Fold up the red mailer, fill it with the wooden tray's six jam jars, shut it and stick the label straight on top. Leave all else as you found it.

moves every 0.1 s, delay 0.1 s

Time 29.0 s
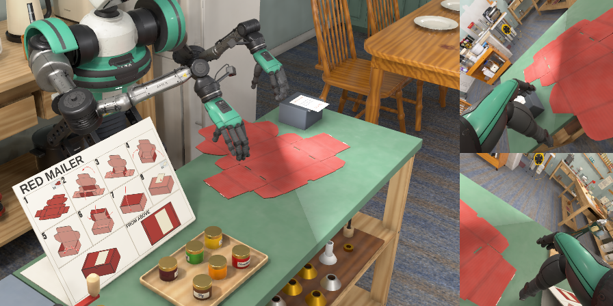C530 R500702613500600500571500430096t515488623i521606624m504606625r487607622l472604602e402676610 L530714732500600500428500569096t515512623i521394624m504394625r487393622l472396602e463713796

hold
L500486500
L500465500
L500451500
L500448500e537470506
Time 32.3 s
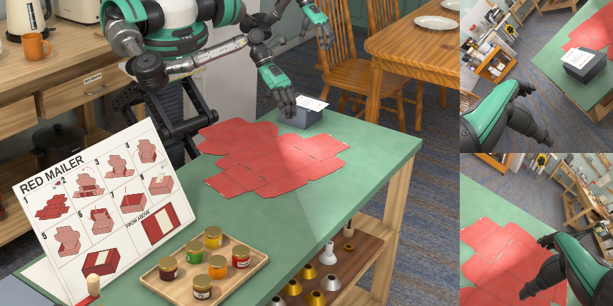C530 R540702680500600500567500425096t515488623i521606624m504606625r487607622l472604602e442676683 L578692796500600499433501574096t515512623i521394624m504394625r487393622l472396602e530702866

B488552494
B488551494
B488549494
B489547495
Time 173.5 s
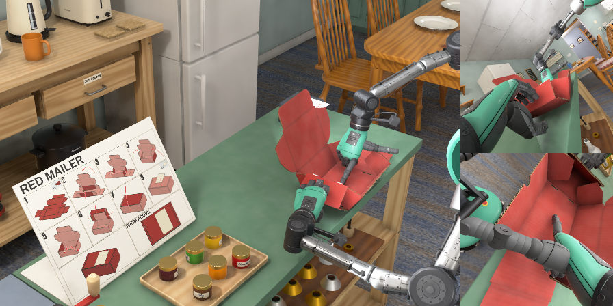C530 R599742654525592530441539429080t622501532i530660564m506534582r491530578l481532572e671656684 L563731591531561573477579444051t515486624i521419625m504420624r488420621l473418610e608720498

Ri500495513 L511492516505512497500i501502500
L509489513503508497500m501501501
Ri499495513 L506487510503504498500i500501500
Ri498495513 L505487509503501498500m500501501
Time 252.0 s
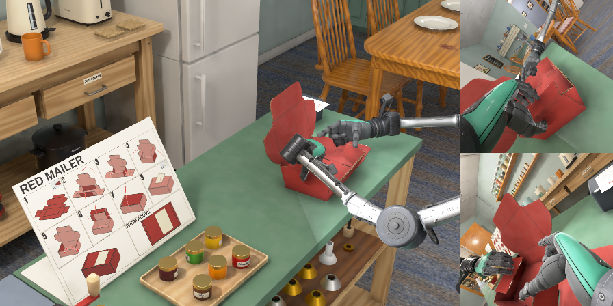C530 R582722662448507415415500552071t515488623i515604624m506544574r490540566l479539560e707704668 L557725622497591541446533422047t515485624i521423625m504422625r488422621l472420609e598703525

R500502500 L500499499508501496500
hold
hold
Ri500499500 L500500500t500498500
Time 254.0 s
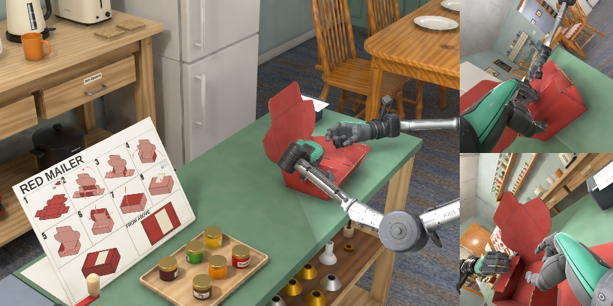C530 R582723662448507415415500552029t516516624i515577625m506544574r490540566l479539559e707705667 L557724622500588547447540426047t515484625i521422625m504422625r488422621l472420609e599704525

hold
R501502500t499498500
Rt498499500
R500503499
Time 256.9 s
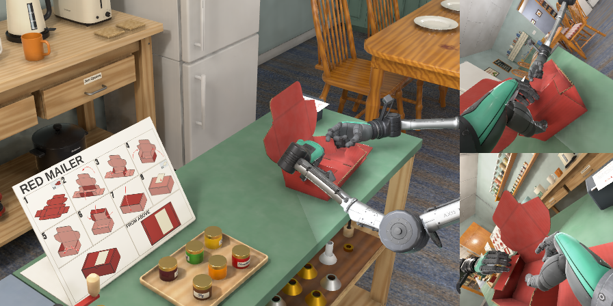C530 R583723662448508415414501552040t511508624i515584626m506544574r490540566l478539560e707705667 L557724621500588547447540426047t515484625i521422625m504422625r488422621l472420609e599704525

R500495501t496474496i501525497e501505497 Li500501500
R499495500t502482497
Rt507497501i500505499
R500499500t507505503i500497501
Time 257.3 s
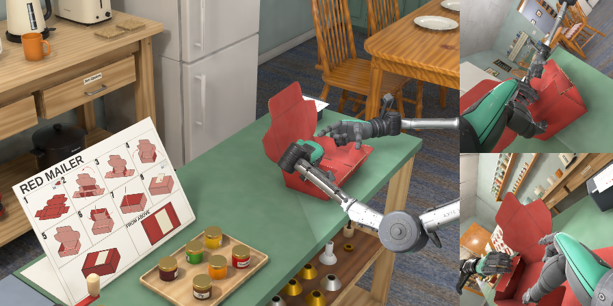C530 R583721662448507415415500552076t510484621i516607623m506544574r490540566l478539560e708706667 L557724622500588547447540426047t515484624i521422625m504422625r488422621l472420609e599705525

Ri500496502
hold
Lt500500501
hold
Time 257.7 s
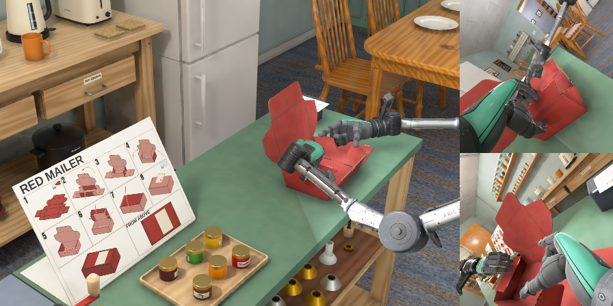C530 R583721663448507415415500552068t515490624i516602625m506544574r490540566l478539560e708706667 L557724622500588547447540426047t515485624i521422625m504422625r488422621l472420609e599705525

hold
L500500500500501499500i500501501
L500500500502501499500
R500501500e499505496 L500499499503501499500
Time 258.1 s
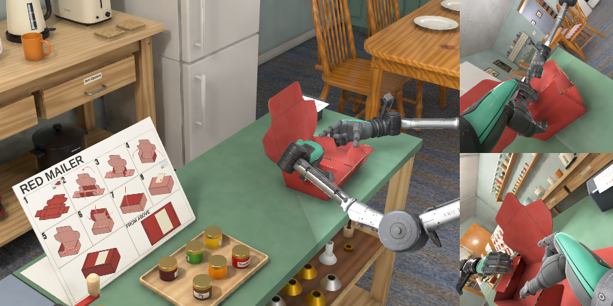C530 R583721663448507415415500552067t515490624i516602625m506544574r490540566l478539560e708706667 L557724622502587549446542427048t515485625i521423626m504422625r488422621l472420609e599704525

R500502500e499507494 L500499499502501498500
Re499505495 L500500499502501498500
R500501500 L500499499503500498500t500499499i500500499
L500499499502500499500
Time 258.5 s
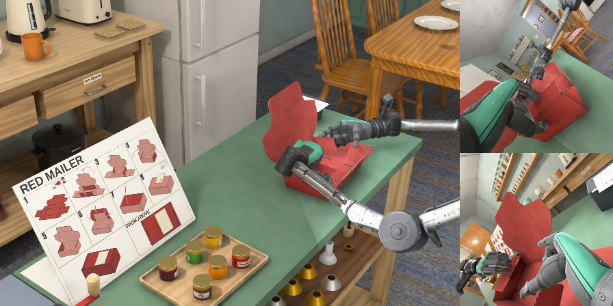C530 R583722663448507415415500552067t515490624i516602625m506544574r490540566l478539560e707708665 L557724621504585552447546429048t515485625i521423626m504422625r488422621l472420609e599705525

L500500500t500498499
hold
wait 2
R500501500 Lt501498500
R500503500
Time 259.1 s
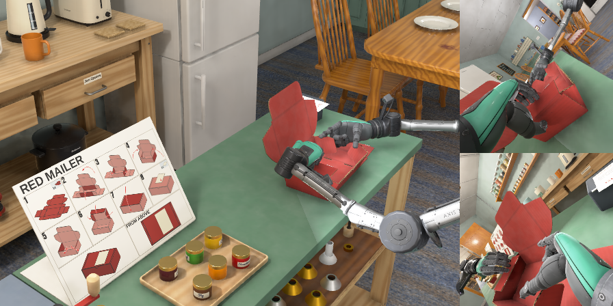C530 R583722663448507415415500552067t515490624i516602625m506544574r490540566l478539560e707708665 L556724621505585552447546429047t515484624i521422625m504422625r488422621l472420609e599705526

R501504499 Lt500498500
R501505499 Lt500499501
R500505500i499502499
R500505500i498502499
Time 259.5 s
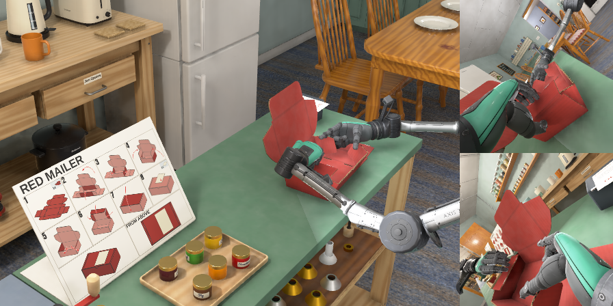C530 R583723663448507415415500552067t515490624i517602625m506544574r490540566l478539560e707709664 L557724621505585552447546429047t515484624i521422625m504422625r488422621l472420609e599705526

Lt500498500i501501500
R500505500i497503498
hold
Ri496504498
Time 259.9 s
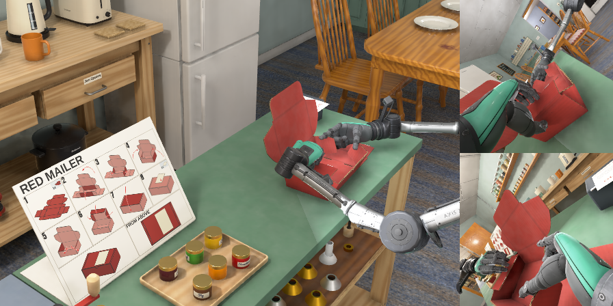C530 R583723663448507415415499552067t516490624i517600626m506544574r490540566l478539560e707709664 L557724621504585552447546429047t515484625i522422625m504422625r488422621l472420609e599705526

Ri496506498
Ri495506497 Li499501501
Rt497501500i495506497
hold
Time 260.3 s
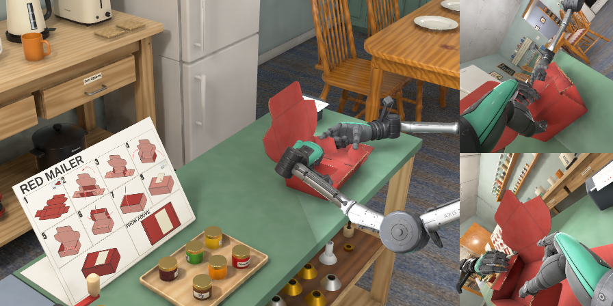C530 R583723662448507415414499552067t516491624i517601625m506544574r490540566l478539560e707709664 L557724621504585552447546429047t515484625i521422626m504422625r488422621l472420609e599705526

Rt498502500i495504498
R499505500t499507500i498493500
R499506499499500500500t499512500i498486500 Lt501499499i500500499
R499506498t499512500i498487500e499506494
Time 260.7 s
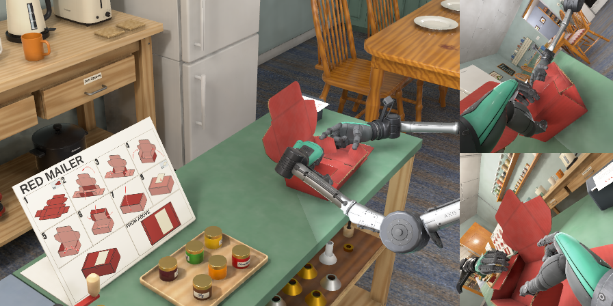C530 R583723662448507415414499552058t516496625i517596626m506544574r490540566l478539560e706710663 L557724621505585552447546429047t515484625i521423626m504422625r488422621l472420609e599705526

R499506498t498511500i498488500e499507493
R499505497500501500500t498512500i498487500
R498506497t498512500i499488500
R498506497t497510500i499495500
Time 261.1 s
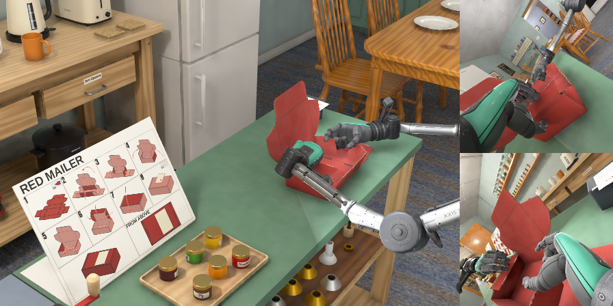C530 R583724662448507415415497552034t518512625i516579626m506544574r490540566l478539560e706711662 L557724621505585552447546429047t515484624i521422625m504422625r488422621l472420609e599705526

R499505497t496498500i499499500
R499505497t497510498i500486497m500500499r500500498l501500498 Lt501498501
R499506497t499522494i502474493m500500497r500500497
R499506496t499525493i502476492r500500497l501500497
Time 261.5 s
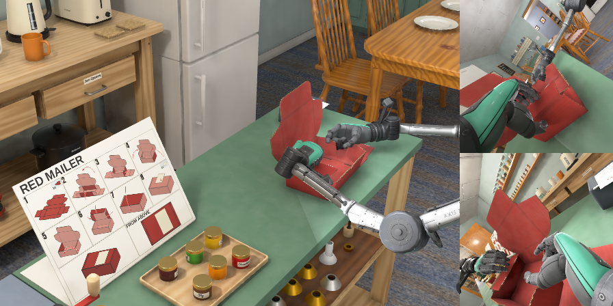C530 R582724661448507415415498552017t518523624i517567624m506544573r490540565l479539559e706712661 L557724621505585552447546429047t515484624i521422625m504422625r488422621l472420609e599705526

R499504496t498512497i500494498m500500497r500500497
R499503497t497496502i498509504m500500497r500500497l501500497 Lt500499500
R499503498t497491503i498512504m500500497r500500497
R499504498t498489503i499512504m500500497r500500497l500500498
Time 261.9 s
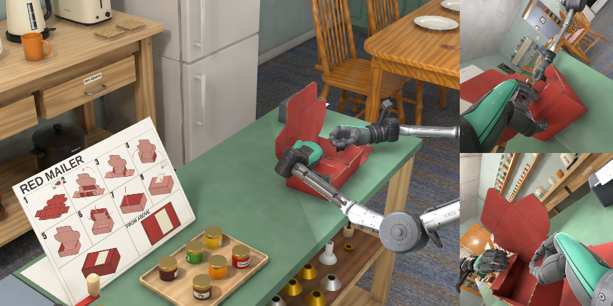C530 R581725660448507415415498552000t518538621i517555622m506544569r490540561l479539555e705712661 L557724621504585552447546429047t516484625i521422625m504422625r488422621l472420609e599705526

R499505498t498490502i499511502m500500497l500501498
R499506498t498491502i499509502r500501499
R499506498t497492501i498507501m501500500r499502500l500501500 Lt500499499
R499507498i498506501m500500502r499501502l500500502 Li501501500
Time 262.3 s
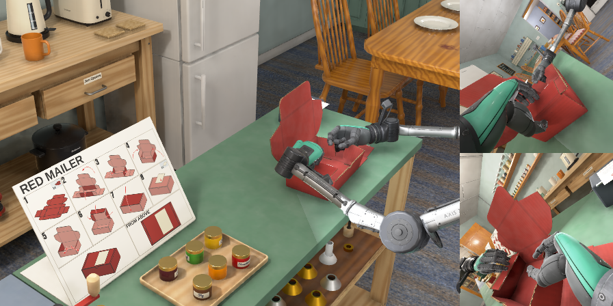C530 R581724659448507415415497552012t519528624i517566625m506544566r490541559l479540553e705712661 L557724621504585552447546429047t515484625i521422625m504422625r488422621l472420609e599705526

R500508499t496495500i498506500m500500503r500500503
Rt496495500m500500503r500500503l500499503
R500509500m500500503
Rr500500502 Lt499500500
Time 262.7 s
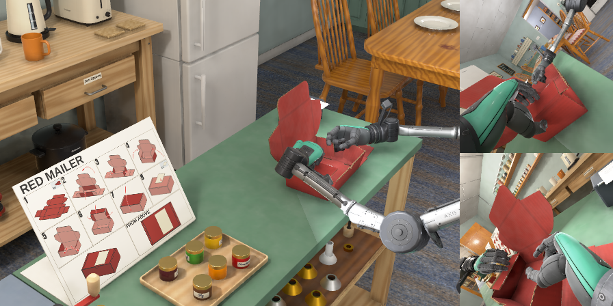C530 R581724659448507415415497552015t519526624i517568624m507544569r490541562l478540556e705712661 L557724621504585552447546429047t515484624i522422625m504422625r488422621l472420609e599705526

Rt496496501i498505501m500500502l501500501
Rr500500502 Li499500500
Rm500500502l500500501
Rt496500500i498501500
Rt497509498i500486498
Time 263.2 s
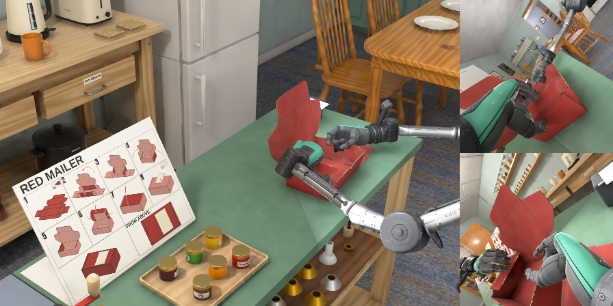C530 R581724659448507415415497552017t519525624i517569625m506544573r490541565l478539558e705712661 L557724621504585552447546429047t515484624i521422625m504422625r488422621l472420609e599705526

R501510501t498520495i502476494m500500497r500500498l501500498 Lt500499501i500500501
Rt499528490i504470488r500500497
Rt499523490i504477488m500500497l501501498
Rt499519491i503482490m500500497r500500497l500500498 Lt501499500
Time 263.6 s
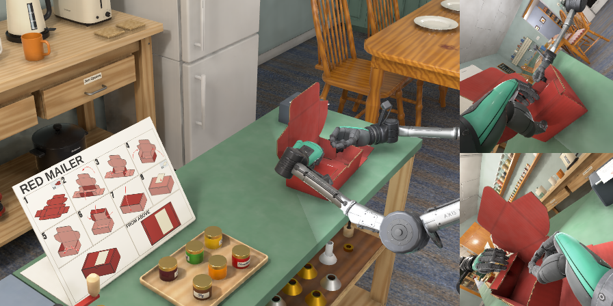C530 R581726660448508415415498552000t520540621i518549621m507544570r490541562l479539556e705712660 L557724621505585552447546429047t515484625i521422626m504422625r488422621l472420609e599705526

R500505499m500500497l500500498
Rt499519491i504481490m500500497r500500497l500500498 Li500500499
R500505500t499520491i504480490m500500497r500501497l500501498
Rm500500497l500501498
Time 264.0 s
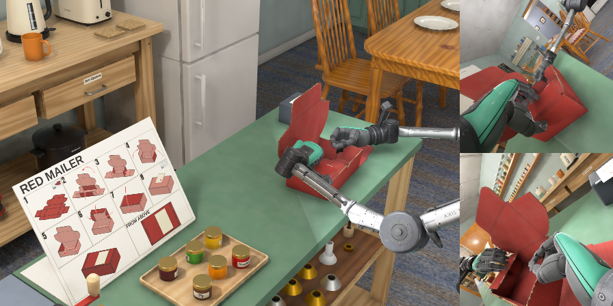C530 R581726660448507415415498552000t520540621i518549622m507544567r490541559l479540554e705712660 L557724621504585552447546429047t515484625i521422626m504422625r488422621l472420609e599705526

R501506500t499519492i504482491m500500497r500501498l500501498
R501506500t498516494i503486493m500501498 Li501501500
Rt497512496i502489495r499501498l500501499 Lt500499499
R500506500t497509497i501493497m500501499l500501499
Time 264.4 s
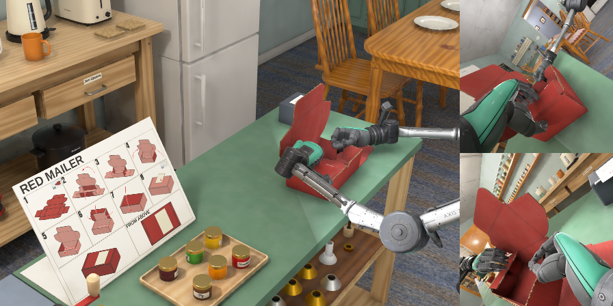C530 R581726660448507415415498552000t520540622i517549623m507545563r490542556l478542551e705713660 L557724621504585552447546429047t515484624i521422625m504422625r488422621l472420609e599705526

R500506501t497506498i501496498r500501499 Li500501500
Rt496503499i500498499
Rt496501499i500501500r500501500
R500507500t496500500m500499501r500500501l501499501
Ri499502501m500499502
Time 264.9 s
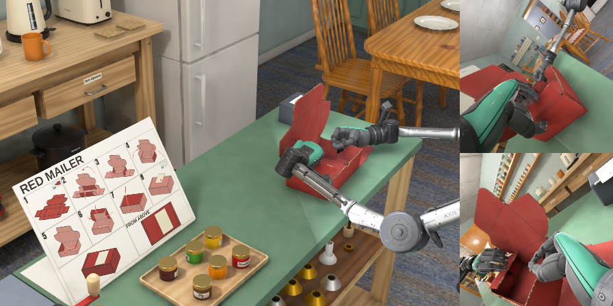C530 R581726660448507415415497552000t519539623i517550623m507545563r490543556l478542551e705713660 L557724621504585552447546429047t515484624i521422625m504422625r488422621l472420609e599705526

Rt497502499i499500500r500499501
Rt497503499i500499500 L500502502498500501500
Rt497501500i500501500 L500503505494499504500t501498500
Rl500500501 L500504508491498506500
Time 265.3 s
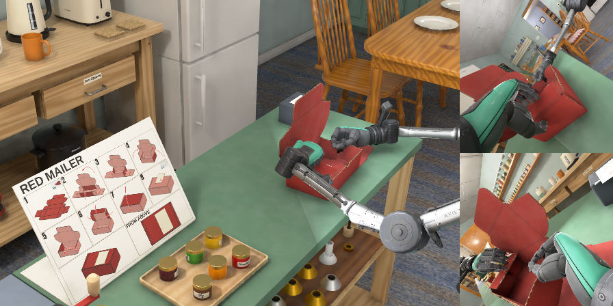C530 R581726660448507415415497552000t519539623i517551624m507544564r490542557l479541552e705713660 L557724622502587549446542427047t515484624i521422625m504422625r488422621l472420609e599704526

Rt496499500i499502500m500500501r500500501 L500504508490498506500i499501500
Rt496498500i499503501m500500502r500500502l500499502 L500505507490498506500t500499501
Rt496497500i499504501m500499503r500499503l501499503 L500506506490497506500
R500507500m500499504r500499503 L499506505490497506500
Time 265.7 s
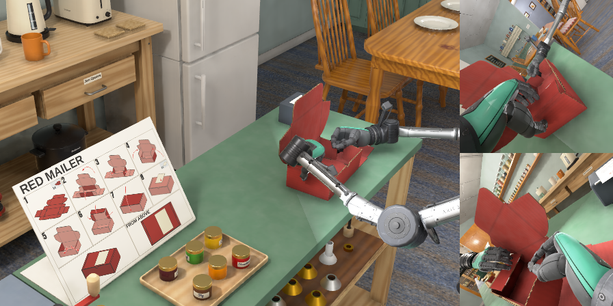C530 R581726660448507415415497552000t519539623i517551624m507544566r490542559l478540553e705713660 L557726624494593537446528421047t516484625i521423625m504422625r488422621l472420609e597702528

Ri499504501r500499503l501500502 L499506504489497506500
Rt496498500i499503501 L499506504489497506500
Rt497501500i499500500r499500500 L499507505490497506500t499499499
Ri500499500m500501498r500501498l500500499 L499505504493498505500i501499500
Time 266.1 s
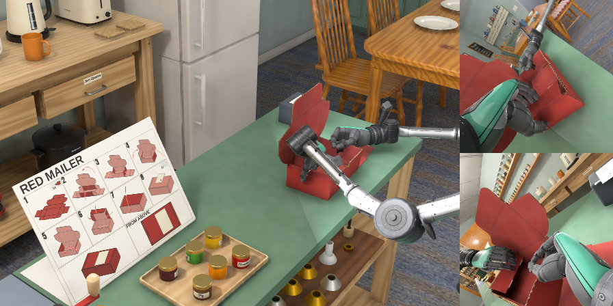C530 R581726660448507415415497552000t519539623i517552624m507543569r490541562l479540556e705712660 L556728624485596521448510415046t516484625i520423625m504422625r488422621l472420609e596699530

Rl500500498
Ri500501500m500501498r500501498 L499501501499500501500
Rt496499500i499502500
Rt496498500i499504501m500500501r500500501l500500501
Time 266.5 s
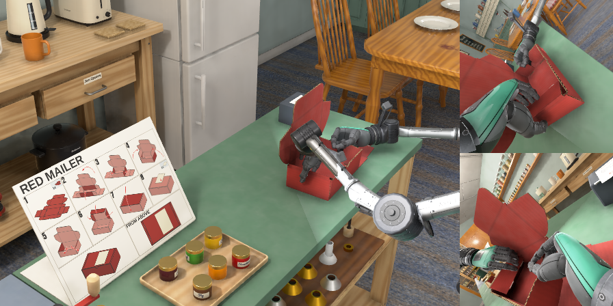C530 R581726660448507415415497552000t519539623i517551624m507544567r490542560l479540554e705713660 L556729625481597516449504414047t515484624i521422625m504422625r488422621l472420609e596699531

Rm500499502
Rt496497500i499504501m500499503r500499502l500500502 Lt499498500
Rt496497501i499504501r500499502 L499502501
Ri499505501m499500502r500499502l501499502
Ri499504501 L499502502
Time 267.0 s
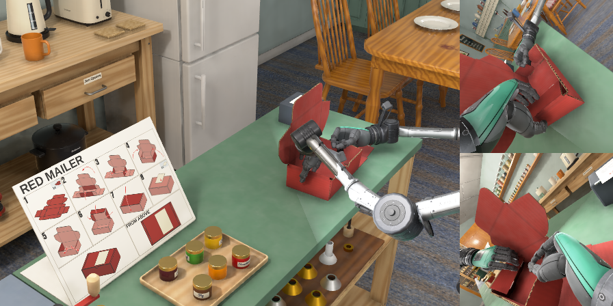C530 R581726660448507415415497552000t519538624i517552624m507543570r490541562l478540556e705712660 L556729625481597517449505414047t515484624i521422625m504422625r488422621l472420609e596699531

hold
Rm500500501r500500501
Rt496497500i499504501 Lt500499500m500503500r500503500l500503500
Rm500500502l500500501 L498502500501500500500m500504500r500505500l500505500
L498502498502500501500t501500500m500504500l500505500
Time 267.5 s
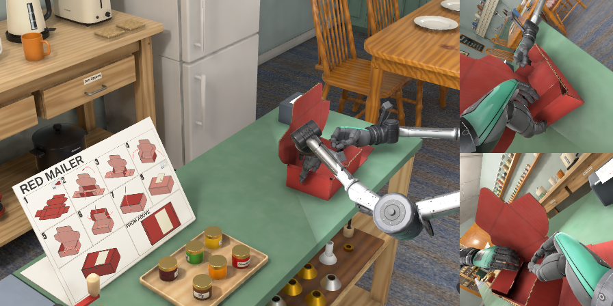C530 R581726660448507415415497552000t519538624i517552624m506543571r490540564l479539557e705713660 L556729625481597517449505414046t515485624i521422625m504424625r488425621l472423609e596699531

Rr500500501 L498502497502500502500m500504500r500505500l500505500
Rt497498500i499503501 L498502498502501502500t501493499i500503500m499500500r500502500l500502500
Rt497499500m500501499r500500499l500500499 L497502498503501502500t500492499i499504500
Ri500502501m500501498 L497502498t500492500m500501500
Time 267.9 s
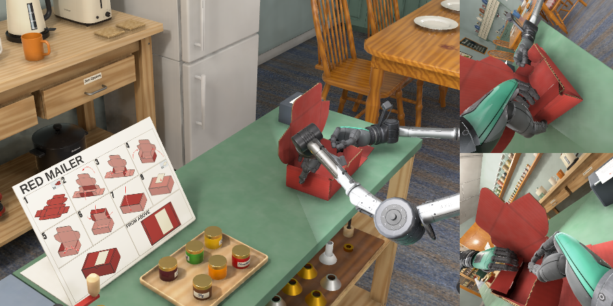C530 R581726660448507415415497552000t519538623i517552624m506543572r490540564l479539558e705712660 L555730624478595521448506415043t516482624i521423625m504426625r488429621l472427609e596700528

Rr500501498l500501498 L498502498502500501500t500493500i500505500r499501500l500501500
Ri499502500 L498502498503500502500t500493499i500507499m500503500r499502500l500502500
Rt496498500i499503500 L498502498503500502500t500492499i500508499m500504500r500503500l500503500
Rt497497501i499504501 L498502498502501502500t500492499i500509499m500504500r500503500l500503500
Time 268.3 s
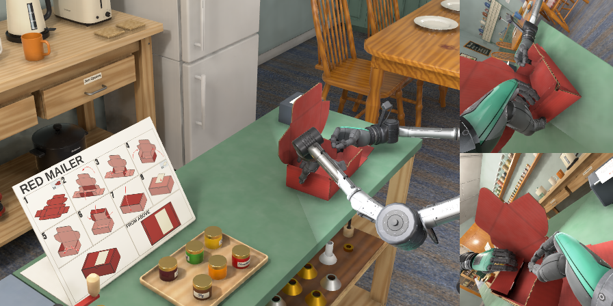C530 R581726660448507415415497552000t519539623i517551624m506544570r490541562l479540556e705712660 L554730623475594525448508415034t515476624i521426625m504429625r487431621l472428609e597702525

Ri499504501r500500501l500500501 L498502498502501502500t500492499i500509499m500504500l500503500
Rt497500500i500501501r499500500 L497502498502500502500t500491498i500509498m500504499r500503500l500503500
Ri499501500m500500499r500500499l500500499 L497502498503500501500t500490498i500509498m500504499r500503500l500503500
Rt497499500i499502501 L498502498503501501500t500491498i500509498m500504499r500503500l500503500
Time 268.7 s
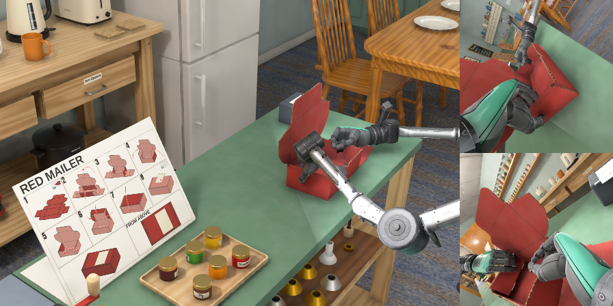C530 R581726660448507415415497552000t519539623i517552624m506544570r490541562l478540557e705713660 L554731622473592528447510416021t515469623i521432624m504434624r487434621l472432609e598704523

Rt497498500i499503501l501500499 L498502498502501502500t500491498i500508499m500504500r500503500
Rt497497500i499504501r500500501l501500501 L498502498502500502500t501490497i499510498m500504499l500502500
Rm500500501 L498501498t501489497i499511497m500505499r500502500l500502500
Ri499504501 Lt501489497i499513497m500506498r500502500l501503500
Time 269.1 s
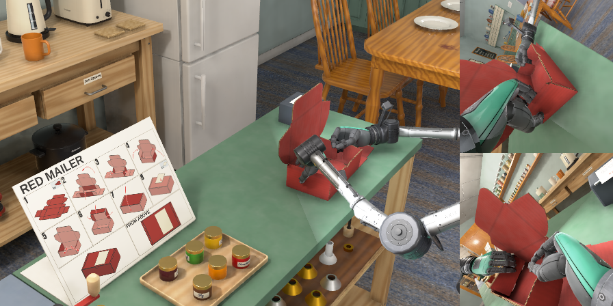C530 R581726660448507415415497552000t519539623i517552624m506544570r490541562l479540556e705713660 L554731621471590531446511417018t515466622i521433625m504435625r487437621l472435609e598705521

Ri499505501m500499502r500500501l500499501 Lt501488497m501507498
Ri499504501 Lt502487496i500514496m501507498r500502500
Rt497498501i499503501 Lt502485495i500515495m501508497r500503500l500502500
Rt497499500i499502500m500500499r500500499 L498501499500501500500t502483494i500516495m500509497
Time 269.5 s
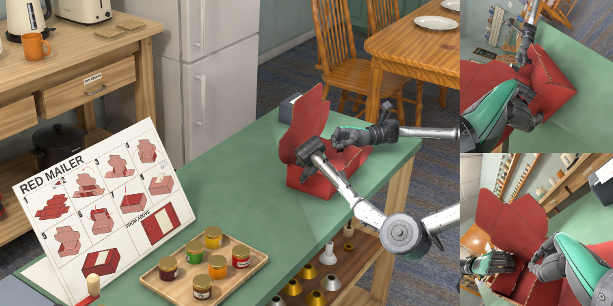C530 R581726660448507415415497552000t519538624i517552624m506543572r490541563l479539557e705712660 L554731621471590531446511417016t515466623i521434625m504436625r487439622l473438609e598705521

Rt497500500m500501498l500501499 L498501499503502497500t502482494i499517495r501504499
Rt497499500i499503501 L497500498506503495500m500509497r501504498
L497499498508504494500t503480492i499517494m500509496r500504498
Rt497500500i499502501m500500499r499500499l500500499 L497499498508504494500t503478492i499518494m500510496l500501500
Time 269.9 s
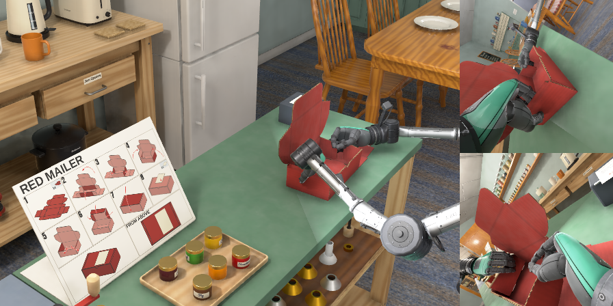C530 R581726660448507415415497552000t518538623i517552624m506544570r490541562l479540556e705713660 L553730621477589539443520420014t515465623i521435625m504437625r488440621l473439609e599706521

L498499498508504493500
Rt497499500i499503500 L498499499508504493500t503477491i499519494m501511496l500501500
Rt497498500i499503501 L498499499508504494500t503476490i500519493r501504499l500501500
Ri499504501m500500501r500500501l501500501 L498498499507504494500
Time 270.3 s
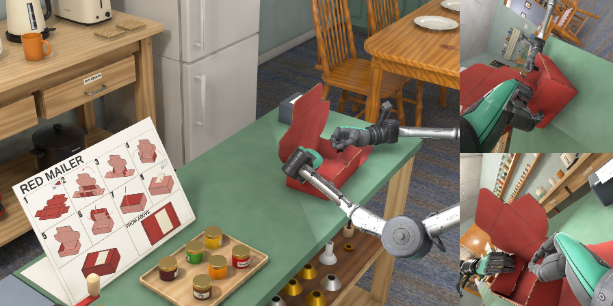C530 R581726660448507415415497552000t518538623i517551624m506544569r490541562l478540556e705713660 L553730621487586550441534427013t515465623i521436626m504438625r487439621l472440609e600706522

hold
Rm500500502 L499499500502501498500
Rt497497500i499505501r500500501l500500501 L499500499
hold
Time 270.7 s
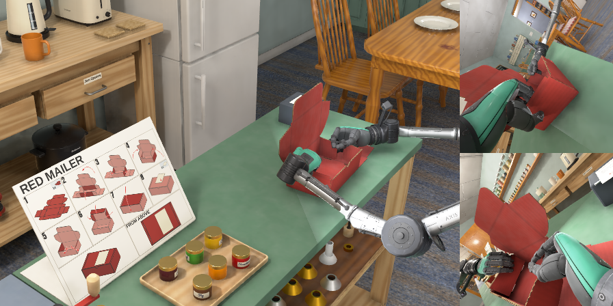C530 R581726660448507415415497552000t518538623i517551624m506544571r490541563l479540557e705712660 L553730621492584553441539430013t516465623i522436626m504438626r488439622l472440609e600706523

Rt497497501i499504501 Lt502476490m500511494r500505498
Rt497500500i499502500
Rt497502499i500499500m500500498r500500498l501500498
Ri500501500m500500497r500500497
Rt497501500m500500497l500500498 L499500500t501483494i499513496m501508497r501504499
Rm500500497r500501498l500501498 L500500502498499499500t500495499i500504499m500502499r500501500
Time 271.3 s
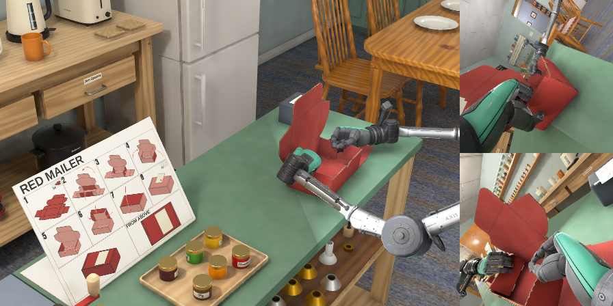C530 R581726660448507415415497552000t519539623i517551623m506544569r490541561l479540556e705712660 L553730620492584553440539429013t516465623i522436626m503438625r487440622l472440609e600706523

Rr500501498 L501499504495498499500t500501500i500499500m500499500r500499500l500499500
L501499505494498498500t500501500i500499500m500499500r500498500l500498500
L501500506494498498500t500500499i500498500m500498500r500497500l500497500
Rt497499500i499502501 L502504506492499499500t500500499i500498500m500497500r500497500l500497500
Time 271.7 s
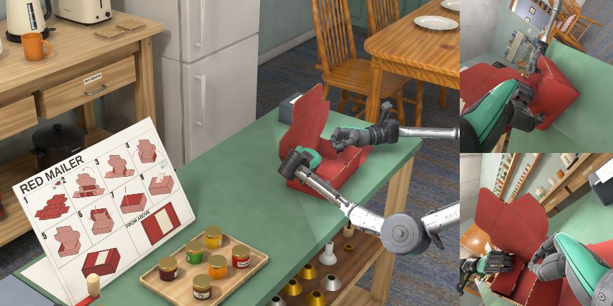C530 R581726660448508415415497552000t519539624i517551623m506544567r490542559l478541554e705713660 L554729621492588547443535425019t516470624i522434626m504436625r487438622l473439609e599705525

Ri499503501m500500501r500500501 L501507505491499499500t499502500i500496500m500495500r500494500l500493500
Rt497498500m500500502l501499501 L500509505491498499500t499502500i499497499m500495500r500494500l500492500
Ri499503501r500500502l501499502 L500510504491498500500t499502500i499498499m500498500
Rt497497500i499504501m500500502r500499502 L500509504491498500500t499502500
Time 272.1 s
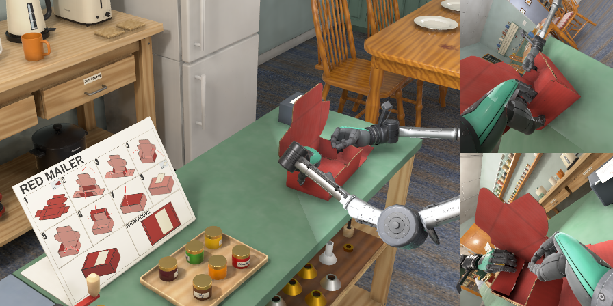C530 R581726660448507415415497552000t519539623i517552624m506544568r490541560l479540554e705713660 L554732623492593536445526420029t515475624i522429625m504431625r487432622l473431609e597702528

Rm500500502r500499502l500500502 L500508503492498500500i499501500
Ri499504501m500500503r500500502 L499505502495499500500t501495500r500504500l500504500
L499503501t502489498i500503499m500502499
Rt497499500i499502500m500500501 Lt502484497i500506499m501504499l500503500
